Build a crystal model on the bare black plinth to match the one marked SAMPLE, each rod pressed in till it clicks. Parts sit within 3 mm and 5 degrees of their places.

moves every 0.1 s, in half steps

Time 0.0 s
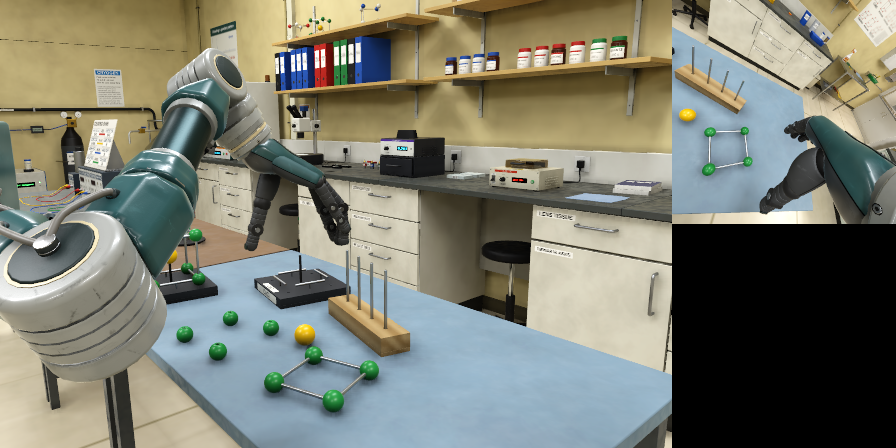C511 R485536426500600500594500533096t515488623i521606624m504606625r487607622l472604602e452527346

R496498502
Rm500498500
Ri498500500m500481499r500489501l500498501
Ri496500500m500456485r500458494l502476507
Ri495500500m502444462r502436467l506446496
R498500500m502457456r503447447l507438468
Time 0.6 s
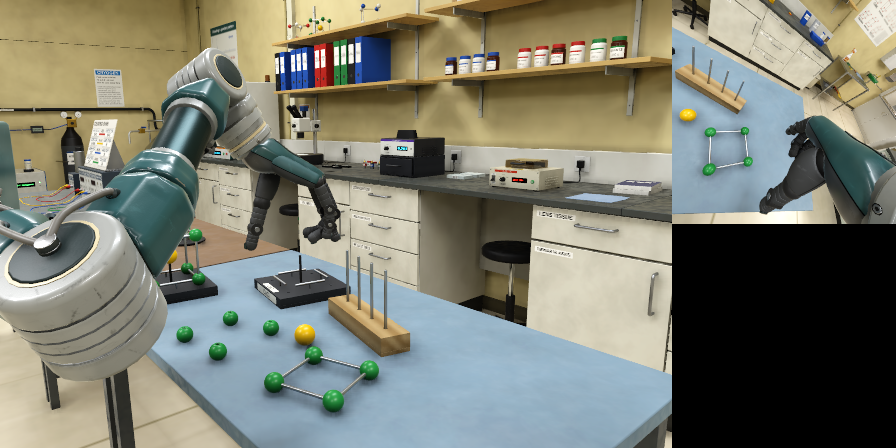C511 R485536426500600500594501533076t515488623i517605624m505554601r488552605l476565606e452527346

Ri498500500m502481467r502476454l504461454
Rr501496475l502487462
Rm500499494l500501484
Rm500500496r500500498l501500495
Rr500500498 B499504502
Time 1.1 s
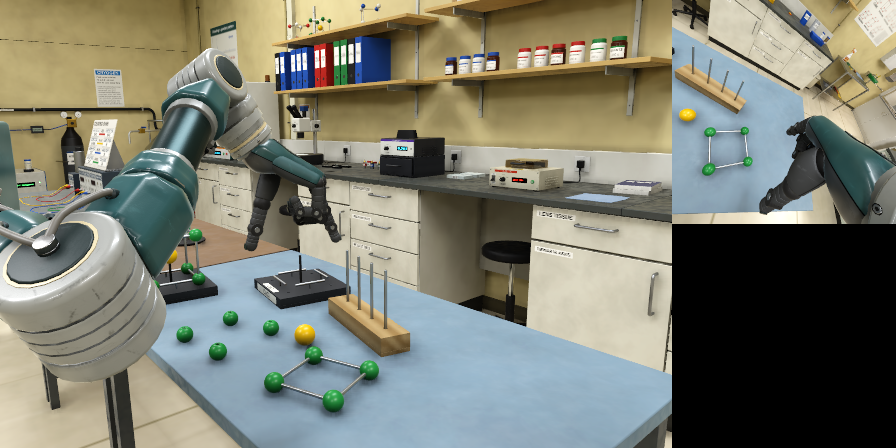C511 R485536426500600500594500534072t515488623i516605624m506544576r490540568l479539561e452527346

R496498502l500500498 B497515506
B494529511
Rl500500499 B491543516
B489553519
B488558521
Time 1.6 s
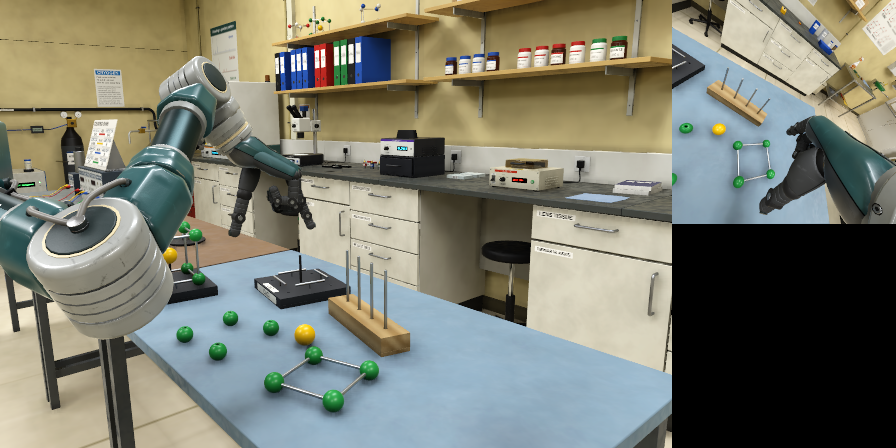C511 R474536451500600500592500539072t515488623i516605624m506544575r490540566l478539560e447527366

B488557521
B488553520
B490545517
B493534513
B496520508
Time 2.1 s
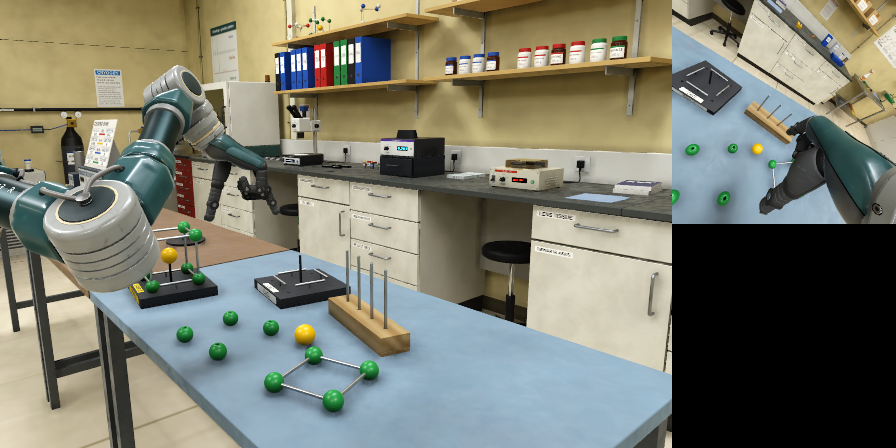C511 R459536480500600500590500544072t515488623i516605624m506544575r490540566l478539560e436527394

B498509504
B499510504
B499522508
B497538515
B496551520
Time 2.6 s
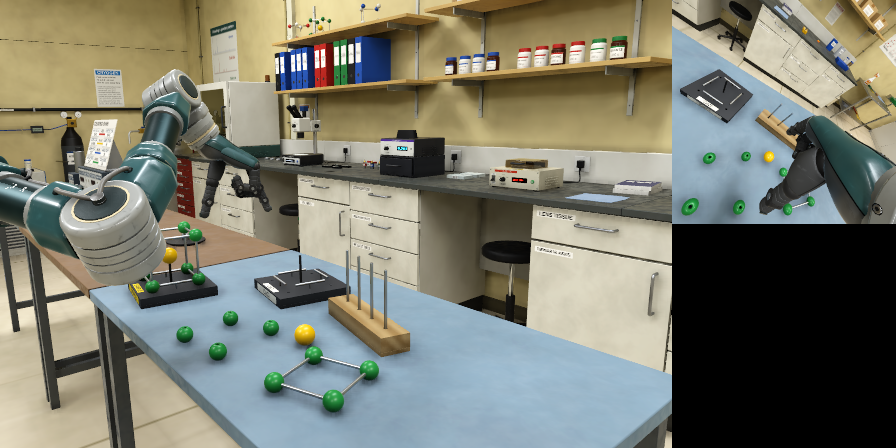C511 R452536494499600500588501547072t515488623i516605624m506544575r490540566l478539560e433527407

B495559523
B495561522
B494557521
B495549519
B496538515
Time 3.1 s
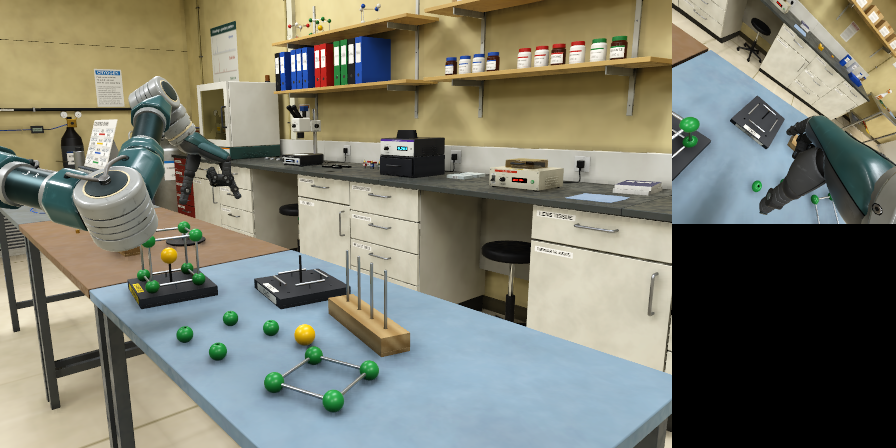C511 R433536530500600500584500554072t515488623i516605624m506544575r490540566l478539560e420527441

B498524510
B499509504
hold
hold
hold
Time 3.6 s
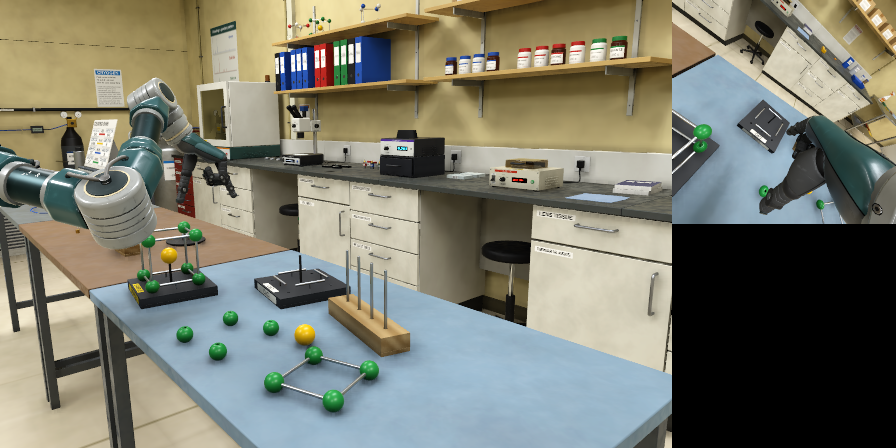C511 R431536533499600500584501555072t515488623i516605624m506544575r490540566l478539560e417527447

hold
hold
hold
hold
hold
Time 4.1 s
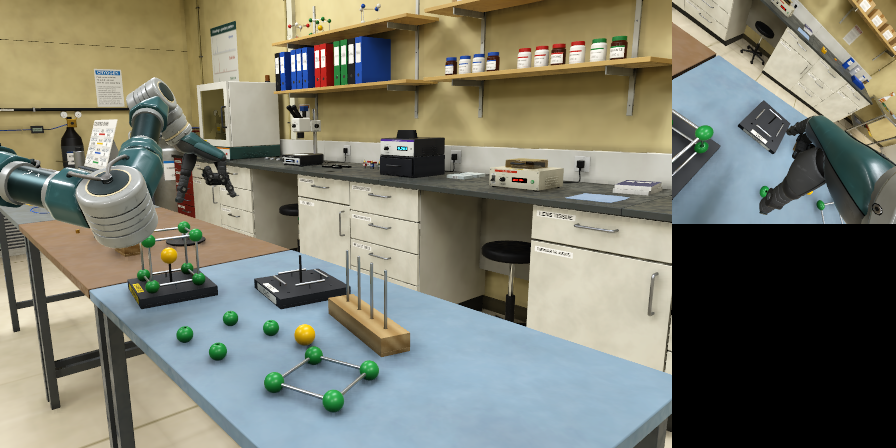C511 R430536534500600500583501555072t515488623i516605624m506544575r490540566l478539560e418527448

R501510486500510500500t500505501i499495501
R503524472500520500500t500511501i499489501
R506536457500530500500t500511501i500489501
R509542449500536498500t500513500i500488500
R511544447500538498500t500512500i500487500
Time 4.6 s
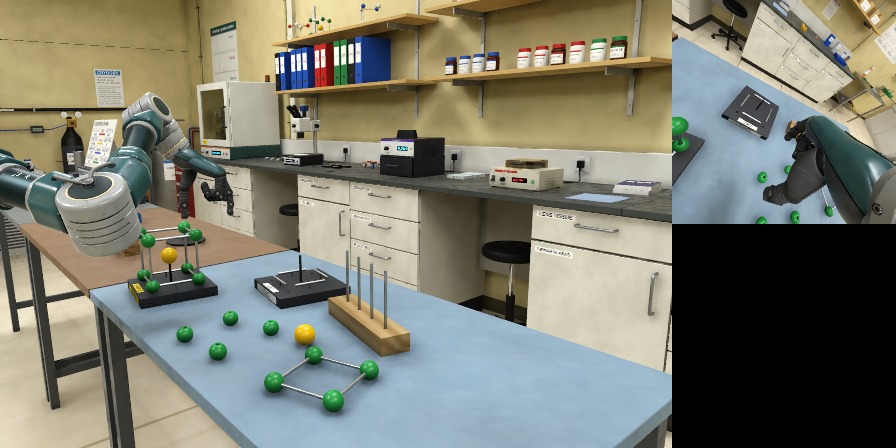C511 R433545524500600500594500533050t515502624i515591625m506544575r490540566l478539560e414529440

R511546447500538500500t500513500i500487500
R510546445498538500500t500503500i500498500
R510544445498538500500t500512500i501489500m500500498r500501499l501500499
R511544447500538500500t500501500i500498500m500500499r500501500l501500500
R511546447500538498500t500504500i500495500
